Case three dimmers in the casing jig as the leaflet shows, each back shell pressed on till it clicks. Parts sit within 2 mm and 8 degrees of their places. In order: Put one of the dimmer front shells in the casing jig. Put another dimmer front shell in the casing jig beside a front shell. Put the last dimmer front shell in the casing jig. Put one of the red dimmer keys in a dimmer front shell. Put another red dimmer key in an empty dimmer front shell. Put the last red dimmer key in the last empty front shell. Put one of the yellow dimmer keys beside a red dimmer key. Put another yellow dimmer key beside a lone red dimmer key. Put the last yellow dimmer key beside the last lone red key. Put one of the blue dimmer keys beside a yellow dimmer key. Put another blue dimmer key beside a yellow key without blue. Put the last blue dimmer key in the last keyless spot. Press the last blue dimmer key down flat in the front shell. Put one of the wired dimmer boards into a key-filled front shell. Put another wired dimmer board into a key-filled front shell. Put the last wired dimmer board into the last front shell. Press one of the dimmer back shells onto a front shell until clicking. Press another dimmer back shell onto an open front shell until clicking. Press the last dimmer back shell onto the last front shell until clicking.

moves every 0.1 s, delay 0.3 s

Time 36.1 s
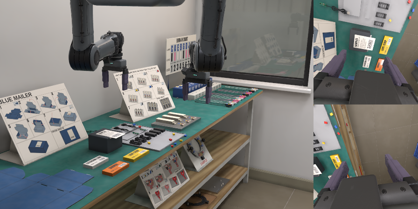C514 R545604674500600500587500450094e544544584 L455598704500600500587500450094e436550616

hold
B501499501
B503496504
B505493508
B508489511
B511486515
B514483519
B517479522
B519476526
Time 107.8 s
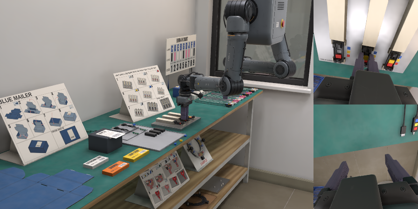C514 R613643862500600500549500587094e676588797 L542661798500600500550500587013e590596723

L500501500
hold
hold
L500501500500500500510
L500501500500500500506
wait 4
L500496500
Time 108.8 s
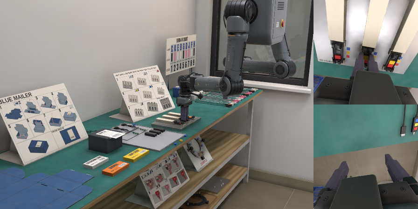C514 R613643862500600500549500587094e676588797 L542662798500600500550500587019e590596723

L500489500
L499487493
L498491480500499500500
L496497464500498500500
L495499451500497500500
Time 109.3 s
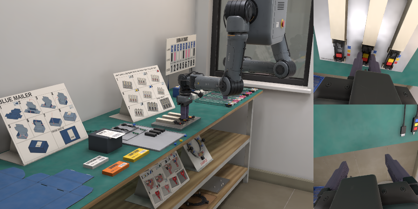C514 R613643862500600500549500587094e676588797 L542658798500600500550500587019e590596722

L494500444500496500500
L494500443500496500500
L494500443499497500500
L493500443499497500500
L493501443500496500500
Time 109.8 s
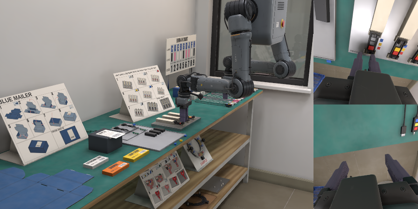C514 R613643862500600500549500587094e675588797 L539657774500600500545500589019e599595709

L493501443500496500500
L494501446499497500500
L494503451499497500500
L495509461500497501500
L497516475500498500500
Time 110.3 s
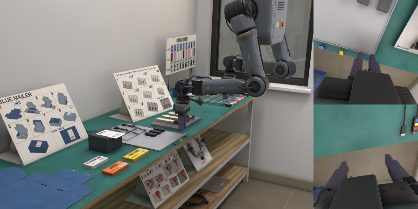C514 R613643862500600500549500587094e675588797 L535657741501600500539499592019e616592706

L499514488499499500500
L499506496
hold
hold
hold
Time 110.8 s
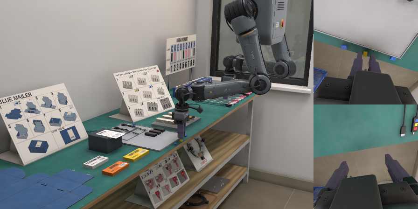C514 R613643862500600500549500587094e676588797 L533662726500600500535500594019e621591714

hold
L499506500500499500500
L499511500
L500511501
L500509501500500500488
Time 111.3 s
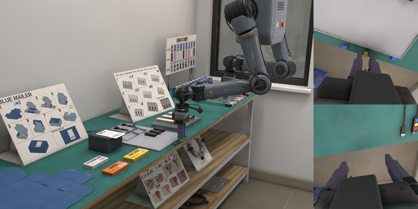C514 R613643862500600500549500587094e676588797 L533663726500600500535500594019e621591713

L500506500
L500503499
hold
hold
hold
